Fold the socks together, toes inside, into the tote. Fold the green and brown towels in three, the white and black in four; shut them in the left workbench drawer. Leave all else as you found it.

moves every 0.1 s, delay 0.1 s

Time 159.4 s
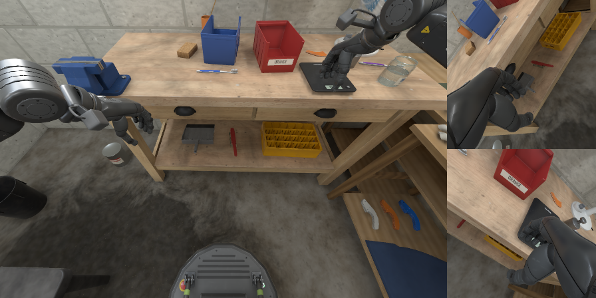C554 R583572368500600491500509600065t515507624i521587625m504587625r488587622l472589609e617540279 L443587325500600500450500413036t515479625i521428626m504428625r488428622l472426609e368554259 E500546

hold
Lt512494500i501490500m500496501r500499500
Lt537477494i502469498m500483503r499489502l499497500
Lt551457479i504445485m500450498r497464499l496487499
Lt540441463i505442473m500433484r496445489l491467490
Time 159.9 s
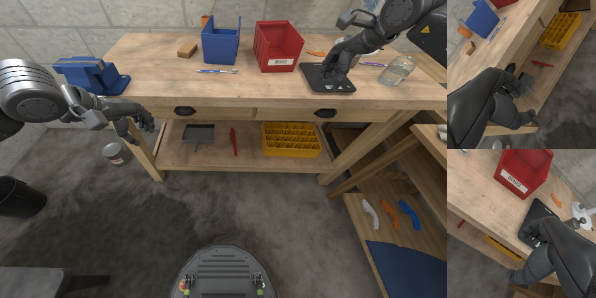C554 R583572368500600491500509600065t515507624i521587625m504587625r488587622l472589609e617540279 L443587325500600500450500413038t529473625i521417626m504423627r488426622l472425609e368554259 E500546

Lt507437455i504462477m501445480r496447481l490460481
Lm501471483r497462478l492467479
Lt488479483i501495495r499482485
Lt494494496i500505503m500501500r500493493l499494494
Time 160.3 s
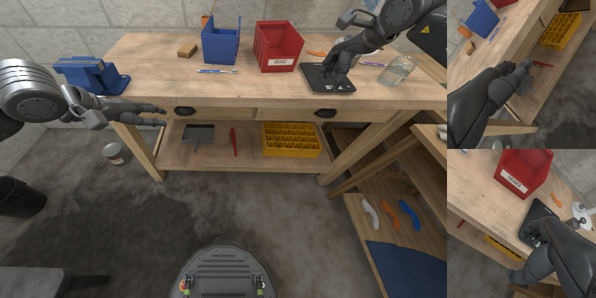C554 R583572368500600491500509600065t515507624i521587625m504587625r488587622l472589609e617540279 L443587325500600500450500413030t565403578i526361601m504355611r483364606l462385593e368554259 E500546

Lt501501500i498525512m500517509r501506504l500502501
Lt503504504i497546510m500541511r502530514l503516510
Lt506507505i497548500m500553502r503551511l506536511
Lt503504504i499533495m500542495r503551501l507544503
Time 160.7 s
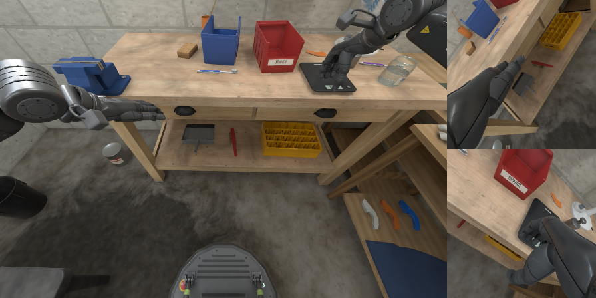C554 R583572368500600491500509600065t515507624i521587625m504587625r488587622l472589609e617540279 L443587325500600500450500413006t561399576i525385612m505372618r483367607l461384591e368554259 E500546

Lt503503502r502535492l505534496
Lt499500500i500506497m500508496l502517494
Lt501501500m500504497
Lt500501500m500502498l500503498
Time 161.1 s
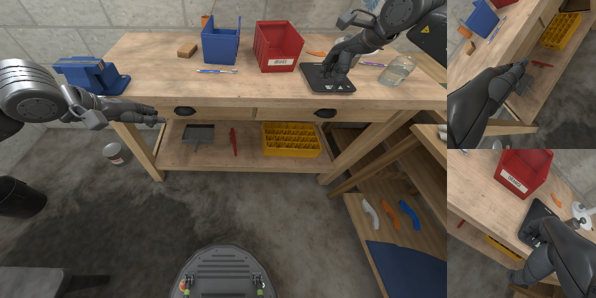C554 R583572368500600491500509600065t515507624i521587625m504587625r488587622l472589609e617540279 L443587325500600500450500413000t564403579i523418607m505414613r487420607l468429593e368554259 E500546

R499499497 L501501501501502503500
R497499495 L502503504502505507500
R495499492 L504506508503508511500
R494499490501500500500 L505509510504511515500
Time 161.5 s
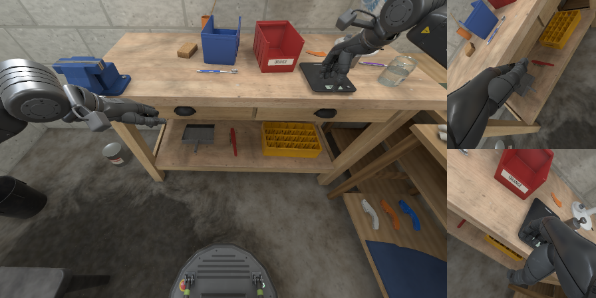C554 R582572367500600491500509600065t515507624i521587625m504587625r488587622l472589609e618541279 L443587326496600501448499415000t564404579i523420605m505416611r487421606l468431591e369554260 E500546

R494498488 L506510511504512516500
R494498488 L506510512505513517500
R493498488 L505510512505512517500
R493499489501500500500 L505511511505512517500
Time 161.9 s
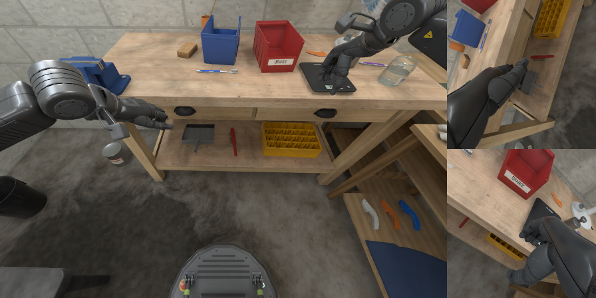C554 R580572364500600492500508600065t515507624i521587625m504587625r488587622l472589609e619541277 L444591331477597508436491423000t564404579i523420605m505416611r487421606l468431591e373555269 E500546

R493499488 L505511511505512517500
R493499488 L505510511505512517500
R493499488 L504510511505513517500
R493499489 L504511511505513517500
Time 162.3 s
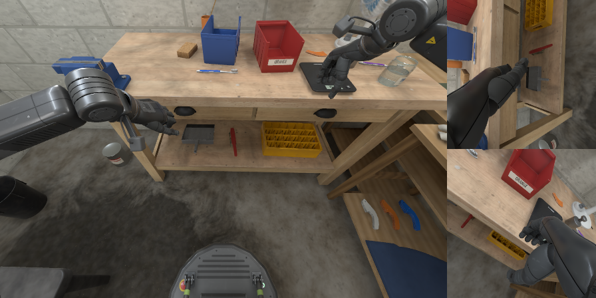C554 R577572360500600493500507600065t515507624i521587625m504587625r488587622l472589609e621541275 L445595336458588520428480433000t564404579i523420605m505416611r487421606l468431591e378556276 E500546

R493499489501500500500 L504512511505512517500
R493499489 L504512511505512516500e514500515
R493498489 L504512511504512516500
R493498489 L504511511504512516500
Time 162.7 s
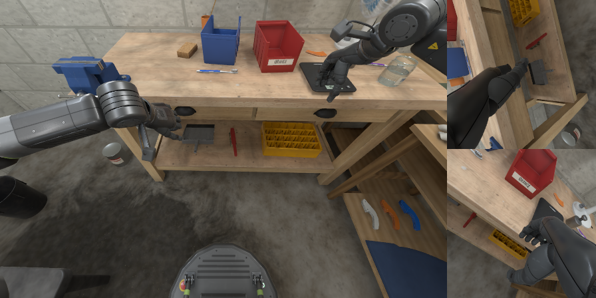C554 R575572356500600494500506600065t515507624i521587625m504587625r488587622l472589609e622541273 L446600341443575533424467444000t564404579i523420605m505416611r487421606l468431591e384557282 E500546

R492498488501500500500 L504512511505513517500
R493499488 L503512511505513517500
R493499488 L502512510505512517500
R493499489 L503512510504512517500
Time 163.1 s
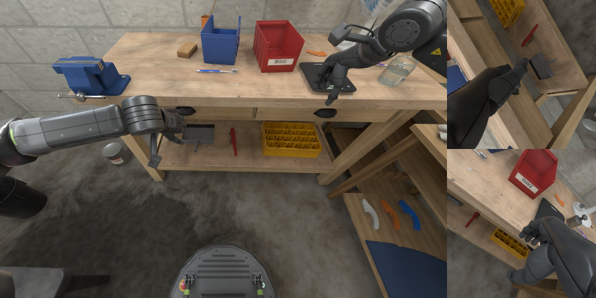C554 R572572352500600495500505600065t515507624i521587625m504587625r488587622l472589609e623541271 L447604346435559547424453454000t564404579i523420605m505416611r487421606l468431591e388558287 E500546

R492499489 L503512511505512517500
R493499489501501500500 L502512511505513516500
R492498488 L502512511505513516500
R493498488 L502512511504513517500
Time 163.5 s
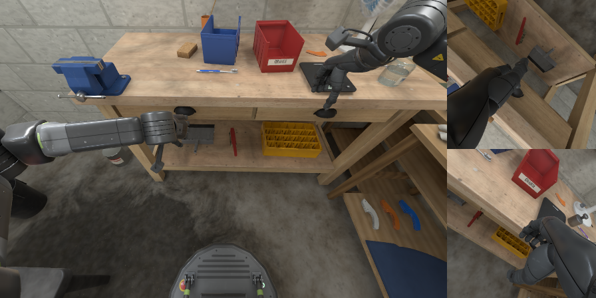C554 R569572348500600496501504600065t515507624i521587625m504587625r488587622l472589609e624541270 L449608351432541561430440463000t564404579i523420605m505416611r487421606l468431591e392560290 E500546

R493498489 L502512511504512517500
R493499489501500500500 L502512511504512516500e510501507
R493499489 L501512511505512516500e509501506
R492499488 L501511511505513516500
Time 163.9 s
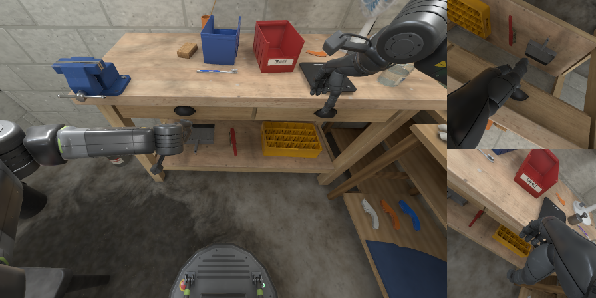C554 R567572344500600497501503600065t515507624i521587625m504587625r488587622l472589609e624541269 L449612356436522574439426470000t564404579i523420605m505416611r487421606l468431591e396561293 E500546

R492499489 L501512511505513517500
R492498489 L501512511504512517500
R493498489501500500500 L501512512504512517500
R493499489 L500511512504512516500
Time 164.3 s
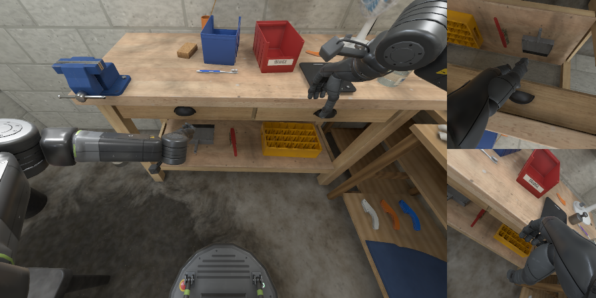C554 R564572340500600497501503600065t515507624i521587625m504587625r488587622l472589609e625541269 L451617362447504585452416474000t564404579i523420605m505416611r487421606l468431591e399562295 E500546

R493499488 L500511512505513516500
R493499489 L500511511505513516500
R493498489501500500500 L500512511505512517500
R492499489 L500512512504512517500e508501505
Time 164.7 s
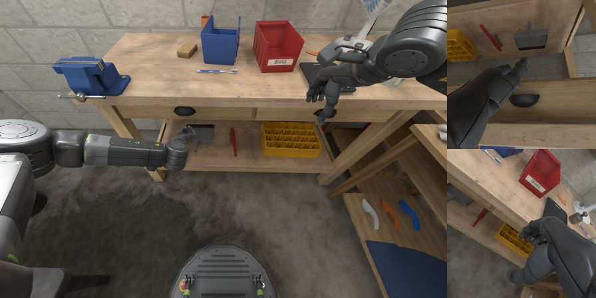C554 R562572336500600498501502600065t515507624i521587625m504587625r488587622l472589609e625541268 L451621367462488592468409475000t564404579i523420605m505416611r487421606l468431591e401564296 E500546

R493499488 L500511513504512517500
R493499488 L500510513504513516500
R493498488501500500500 L500511512504513516500e502510499
R492499489 L499511512504512516500e500513497
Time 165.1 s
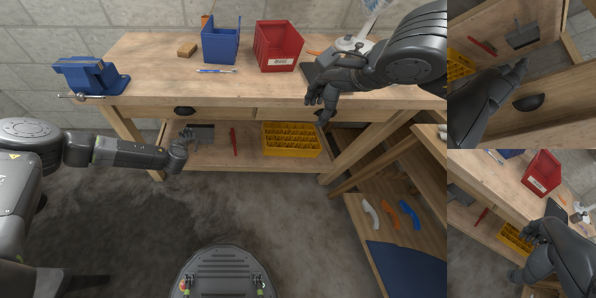C554 R559572332500600499501501600065t515507624i521587625m504587625r488587622l472589609e625541268 L453624372481476595484405473000t564404579i523420605m505416611r487421606l468431591e404565298 E500546

R494499491 L498509510504510514500
R495499493 L499505507503507510500
L500502503501504506500
L500500501
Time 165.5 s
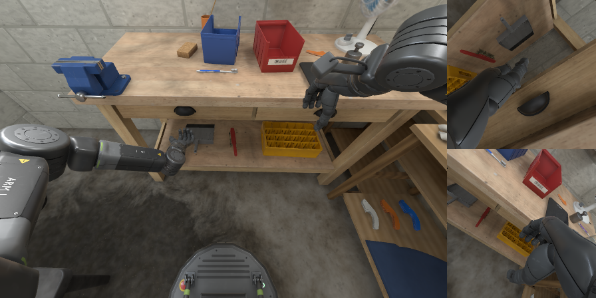C554 R557572329500600500501500600065t515507624i521587625m504587625r488587622l472589609e625541267 L453628376499469595498405469000t564404579i523420605m505416611r487421606l468431591e405568297 E500546

hold
hold
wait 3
L499498499
hold
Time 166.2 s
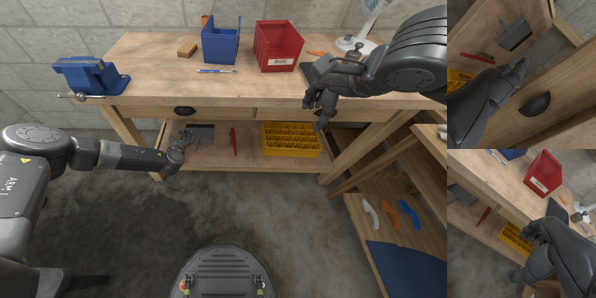C554 R557572329500600500501500600065t515507624i521587625m504587625r488587622l472589609e625541268 L453629377501470595500405470000t564404579i523420605m505416611r487421606l468431591e405568297 E500546

hold
hold
L499499507
L500498516501500500500
L501497526
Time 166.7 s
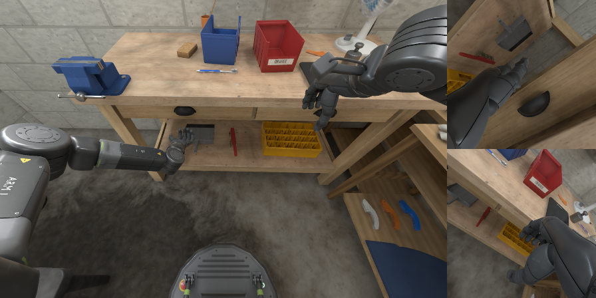C554 R557572329500600500501500600065t515507624i521587625m504587625r488587622l472589609e625541268 L453628378501470595500405469000t564404579i523420605m505416611r487421606l468431591e405568297 E500546

L501496531
L500496529
L501497521
L500498510
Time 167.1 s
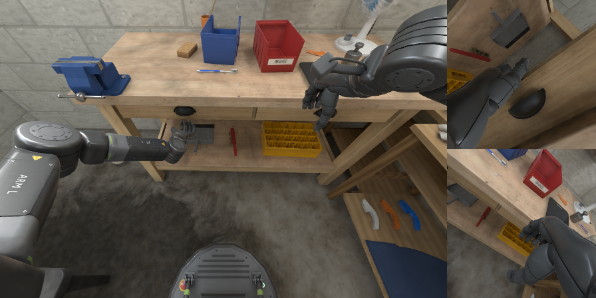C554 R557572329500600500501500600065t515507624i521587625m504587625r488587622l472589609e625541267 L454627389501469595500405469000t564404579i523420605m505416611r487421606l468431591e410569299 E500546

R499498498 L500498503
hold
hold
hold
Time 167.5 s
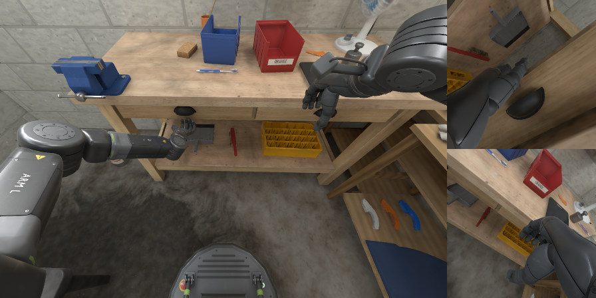C554 R557572328500600500501500600065t515507624i521587625m504587625r488587622l472589609e625540268 L454627391501469595500405469000t564404579i523420605m505416611r487421606l468431591e411569300 E500546

L499499500
L499499503
L499499505500500499500
L500499505
L500499504e505499502
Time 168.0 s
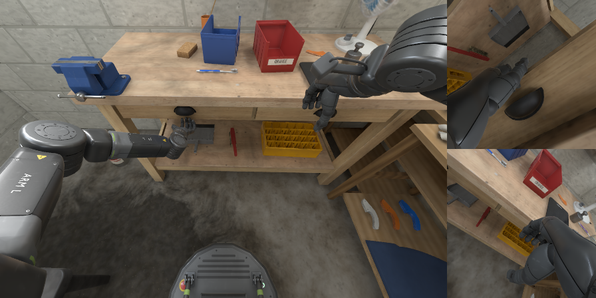C554 R557572328500600500501500600065t515507624i521587625m504587625r488587622l472589609e625540268 L454627393501469595499405469000t564404579i523420605m505416611r487421606l468431591e412569300 E500546

L500499505e506499503
L499499505e505499502
L500499505
L500499505
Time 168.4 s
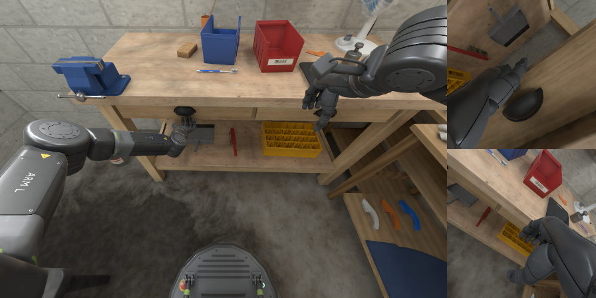C554 R557572328500600500501500600065t515507624i521587625m504587625r488587622l472589609e625541268 L454627395501469595499405469000t564404579i523420605m505416611r487421606l468431591e413569301 E500546

L499499499
L499498498
hold
hold
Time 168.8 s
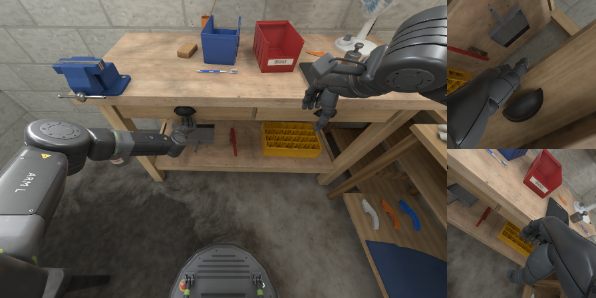C554 R557572329500600500501500600065t515507624i521587625m504587625r488587622l472589609e625541268 L454628395501469595499405469000t564404579i523420605m505416611r487421606l468431591e413569301 E500546

L500498499
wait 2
L500497499
L500494498
L499492498
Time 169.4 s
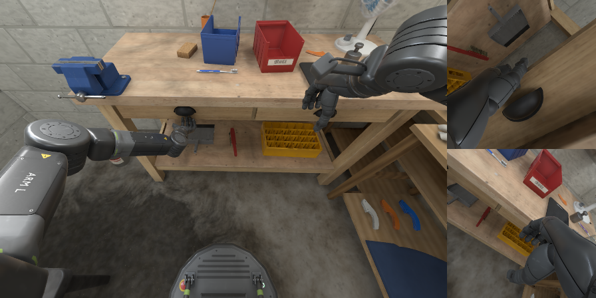C554 R557572328500600500501500600065t515507624i521587625m504587625r488587622l472589609e625541268 L454627395501469595499405469000t564404579i523420605m505416611r487421606l468431591e413569301 E500546

L499492498
L499493499
L500493499
L499492499
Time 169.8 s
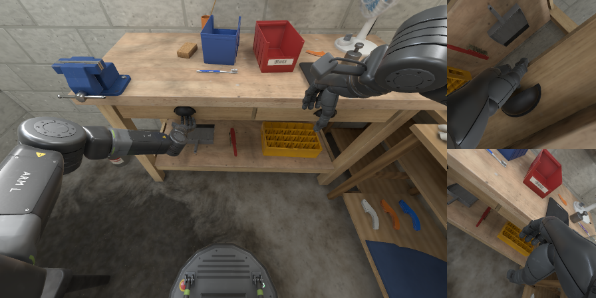C554 R557572328500600500501500600065t515507624i521587625m504587625r488587622l472589609e625541268 L454625394501469595499405469000t564404579i523420605m505416611r487421606l468431591e412567301 E500546

L500492499
L499492499
L499491500
L500498499500500500500l500502499
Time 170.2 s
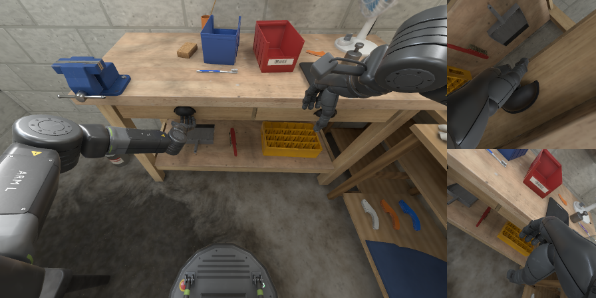C554 R557572328500600500501500600065t515507624i521587625m504587625r488587622l472589609e625540267 L454623394501469595499405469000t564404579i523420605m505416611r487421606l468430592e411566301 E500546

L500500500l500504499
Ll500505499
hold
Ll500504499
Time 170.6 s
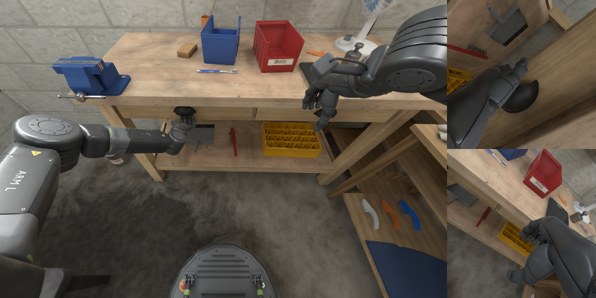C554 R557572328500600500501500600065t515507624i521587625m504587625r488587622l472589609e625540267 L454623394502469595500405469000t564404579i523420605m505416611r487421606l468430591e412566301 E500546

hold
L499498499l500504499
L498499499501500499500
L497500499
L496500499
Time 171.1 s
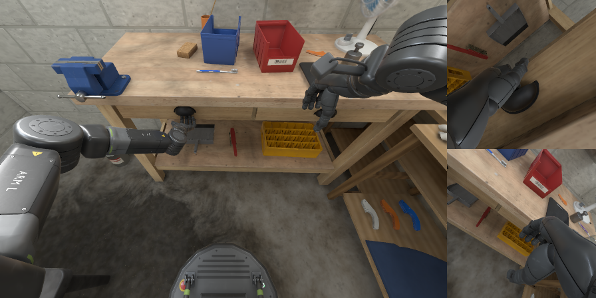C554 R557572328500600500501500600065t515507624i521587625m504587625r488587622l472589609e625540267 L454623394501469595500405469000t564404579i523420605m505416611r487421606l468431591e412566301 E500546

hold
L498499499
hold
Ll501502499
Li499506504r501506504l499505502
Ll498506503
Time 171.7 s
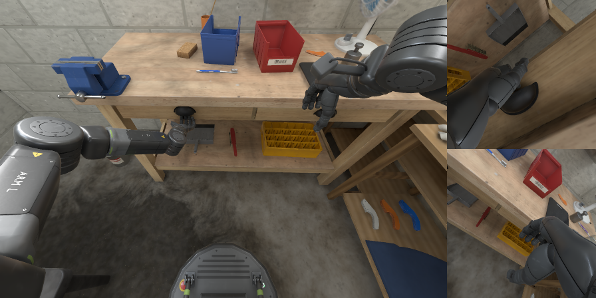C554 R557572328500600500501500600065t515507624i521587625m504587625r488587622l472589609e625540267 L453624394501468595500405468000t564404579i523420605m505416611r487421606l468432591e411567300 E500546

Li499506504r501506504
Li499507503r501507503
Li499507503r500505503
Li499507503r500503503
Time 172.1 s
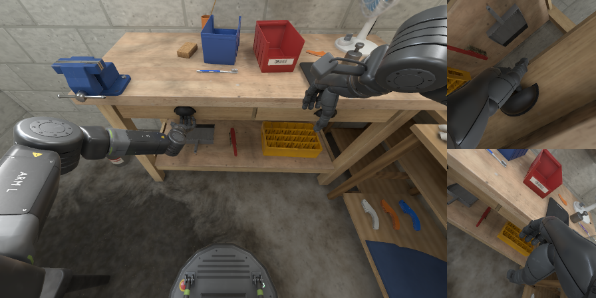C554 R557572328500600500501500600065t515507624i521587625m504587625r488587622l472589609e625540267 L453624394502469595500405469000t564404579i522427610m505416611r488429611l465435594e411567300 E500546

Li500507502r500499503
Li500507502r500497503
Li500506502r500496503
Li499502503r500496503
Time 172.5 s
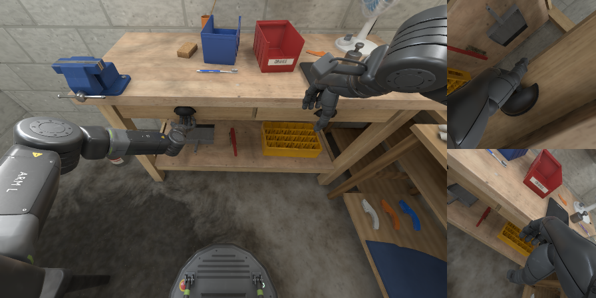C554 R557572328500600500501500600065t515507624i521587625m504587625r488587622l472589609e625540267 L453624394502469595500405469000t564404579i521436613m505416611r488430615l465434594e411567300 E500546

Li500499503r500496503
Li500497503r500496503
Li500497503r500496503
Li500497503
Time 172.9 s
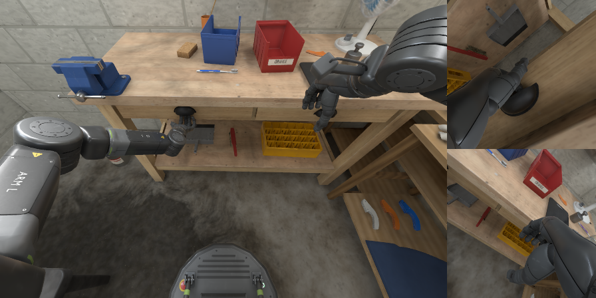C554 R557572328500600500501500600065t515507624i521587625m504587625r488587622l472589609e625540267 L453624394502469595500405469000t564404579i521436617m505416611r488426618l465434595e411567300 E500546

L500495501i500496503r500495503
L499493502i500496503r499494503
L499491502i500496503r499492502
L499488503i500496502r498490502
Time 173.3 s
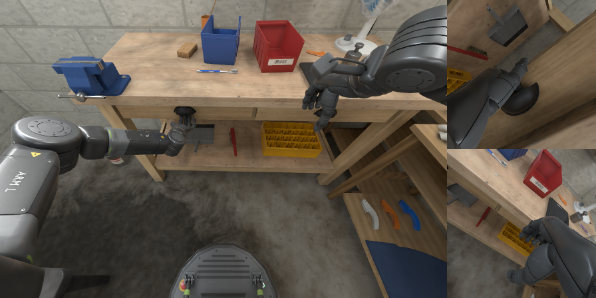C554 R557572328500600500501500600065t515507624i521587625m504587625r488587622l472589609e625540267 L453624393502469595500405469000t564404579i521431621m505416611r488425620l465433596e411566300 E500546

L500499499500500500500i500496502r498489502
Li500495502r498489502
L500501500i500495502r499489502
Li500494502r500489501
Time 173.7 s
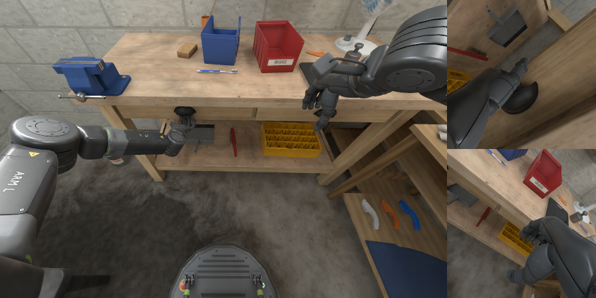C554 R557572329500600500501500600065t515507624i521587625m504587625r488587622l472589609e625541268 L453623393503469595501405469000t564404579i521428623m505416611r487421621l466437594e410566301 E500546

Li500493502r501490501
Li500492502r502491501
Li500490502r502493501
L500503502i500487501r501494501
L500505502i499484501r500497501
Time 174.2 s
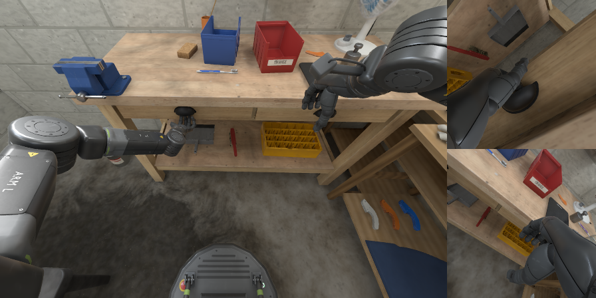C553 R557572329500600500501500600065t515507624i521587625m504587625r488587622l472589609e625541268 L453623393503469595500405469000t564404579i521427625m505416611r488418622l466438594e410566301 E500546

L500508502i499483500r499499501
L500511501500499499500i499483500r498501500
L500512501r498502500
L501511501i500485500r498503499
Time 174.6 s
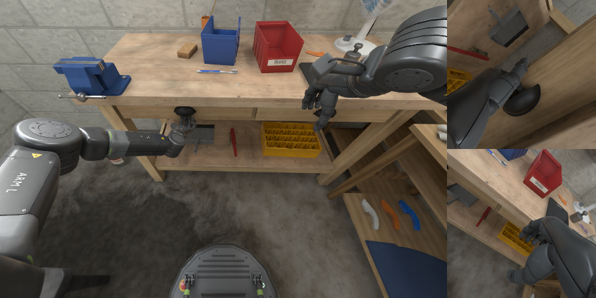C553 R557572329500600500501500600065t515507624i521587625m504587625r488587622l472589609e625541268 L453625393501469595500405469000t564404579i520424624m505416611r487419622l466438594e411567301 E500546

L500507501i501487501r500502499
Li502489501r501500499
Li503491501
Lr501499500
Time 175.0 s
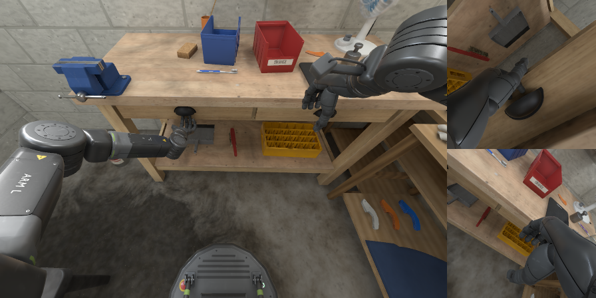C553 R557572329500600500501500600065t515507624i521587625m504587625r488587622l472589609e625541268 L454627393501469595500405469000t564404579i521423625m505416611r487421621l466438594e412569301 E500546

Li502493501
Li501494493r500501491l502493497
Li501494476r500504486l503495497
Li501492476r500504487l502495498
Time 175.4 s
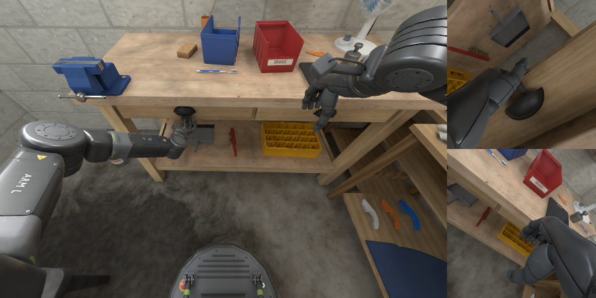C554 R557572329500600500501500600065t515507624i521587625m504587625r488587622l472589609e625541268 L453627393501469595500405469000t564404579i523421621m505416611r487422617l467435592e412569300 E500546

Li501498486r499498495l501498499
Li500500499r499497497
Li500502503l500499500
hold
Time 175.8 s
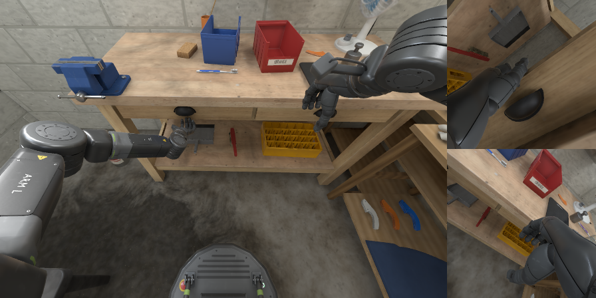C554 R557572328500600500501500600065t515507624i521587625m504587625r488587622l472589609e625541268 L453628393501469595500405469000t564404579i523418603m505416611r487422607l468432591e412569300 E500546

Li500501501
hold
Ll498506503
hold
Ll499510497
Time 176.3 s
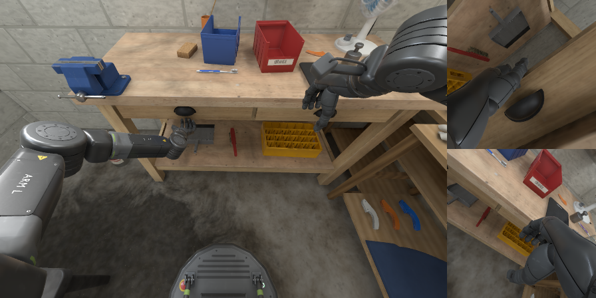C554 R557572328500600500501500600065t515507624i521587625m504587625r488587622l472589609e625541268 L453628393501469595500405469000t564404579i523420604m505416611r487422606l467434593e412569300 E500546

Ll501510495
Ll502509495
Ll502507496
Ll503507497
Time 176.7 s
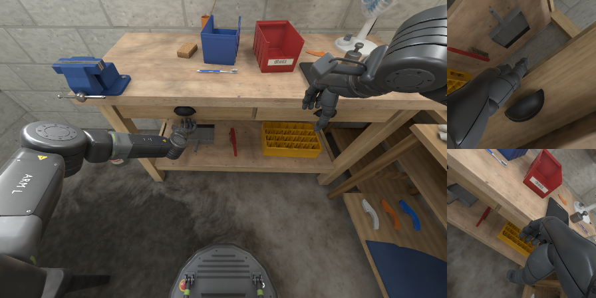C554 R557572328500600500501500600065t515507624i521587625m504587625r488587622l472589609e625541268 L453628393501469595500405469000t564404579i523420604m505416611r487422606l468446589e412569300 E500546

Ll503506497
Ll502506497
Ll502506497
Ll502506497
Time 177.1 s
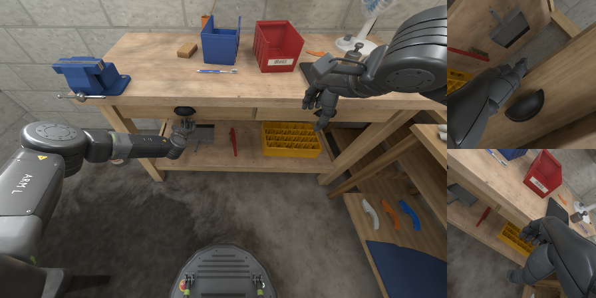C554 R557572328500600500501500600065t515507624i521587625m504587625r488587622l472589609e625541268 L453628393501469595500405469000t564404579i523420604m505416611r487422606l471453585e412569300 E500546

Ll502506497
Ll502506496
Ll502505496
L500498500l503505495
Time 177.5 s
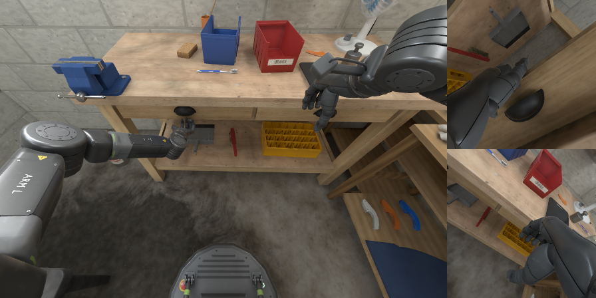C554 R557572328500600500501500600065t515507624i521587625m504587625r488587622l472589609e625541268 L453628393501469595500405469000t564404579i523420604m505416611r487422606l474461580e412569300 E500546

L500496502l502505495
L499493504l502505495
L499492505501499500500l502504496
L499494503
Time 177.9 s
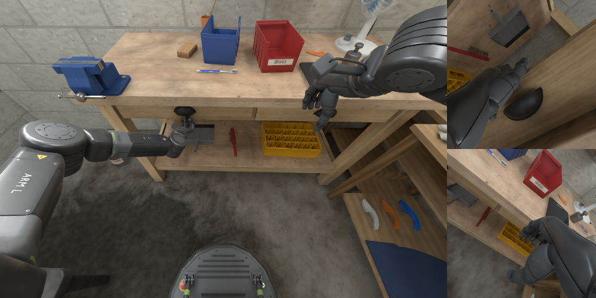C554 R557572328500600500501500600065t515507624i521587625m504587625r488587622l472589609e625541268 L453627394501470595500405470000t564404579i523420604m505416611r487422606l477467574e412569300 E500546

hold
L499498500
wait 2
L500498499
L500496499
L500494499
